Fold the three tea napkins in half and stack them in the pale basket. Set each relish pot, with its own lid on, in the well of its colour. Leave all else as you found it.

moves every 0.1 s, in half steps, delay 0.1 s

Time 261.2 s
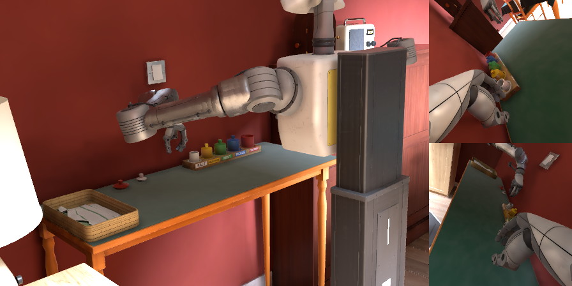C514 R573614761500600500402500480028t515528634i525573635m507573635r489543571e680544747 L453626727489598514425501433031t515473634i526425635m507426635r489457571e438576619

L419518443
L418522445
L421524449499500502500
L436526454
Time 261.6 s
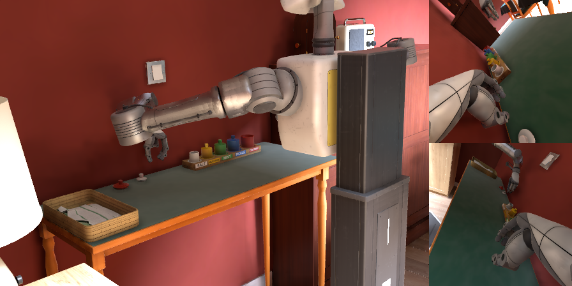C514 R573613761500600500402500480028t515528634i525573635m507573635r489543571e680544747 L435631715489599513425501433031t515473634i526425635m507426635r489457571e436576609

L451524464
L464524473
L476520481
L489512490
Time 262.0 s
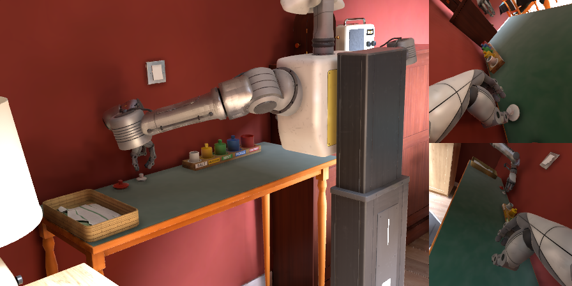C514 R573613761500600500402500480028t515528634i525573635m507573635r489543571e680544747 L425636708489598513425500433031t515473634i526425635m507426635r489457571e436577605

hold
L501498498
hold
L501500498
L501508498
L500518500e503506513
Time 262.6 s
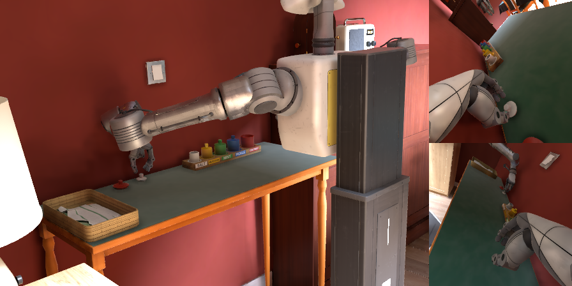C514 R573614761500600500402500480028t515528634i525573635m507573635r489543571e680544747 L424638708489598513425500433031t515473634i526425635m507426635r489457571e436578604

L500524500e504506511
L500522500
L503514499
hold
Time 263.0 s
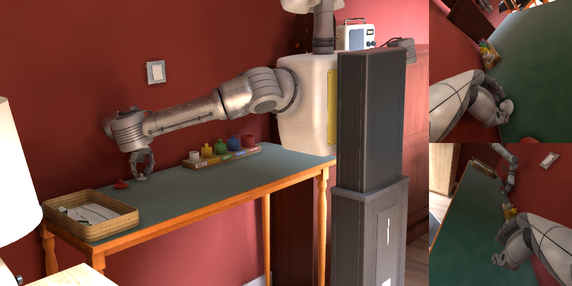C514 R573614761500600500402500480028t515528634i525573635m507573635r489543571e680544747 L424642708489599513425500433031t515473634i526425635m507426635r489457571e437579605

hold
Lt500498500i500501500m500501500
Lt501495500i500504500m500504500
hold
Lt501495500i500504500m500504500
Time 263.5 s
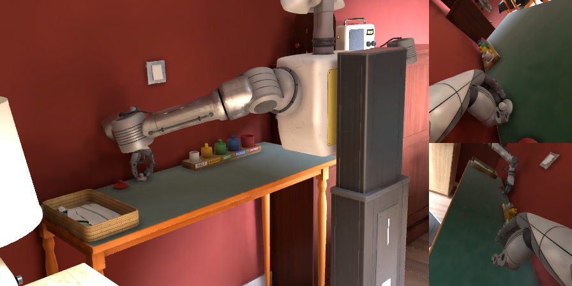C514 R573614761500600500402500480028t515528634i525573635m507573635r489543571e680544747 L424643708489598513425500433028t515471634i526427635m507427635r489457571e437580605

Lt501496500i500504500m500504500
Lt501496500i500504500m500504500
Lt501496500i500505500m500504500
Lt501496500i500505500m500504500
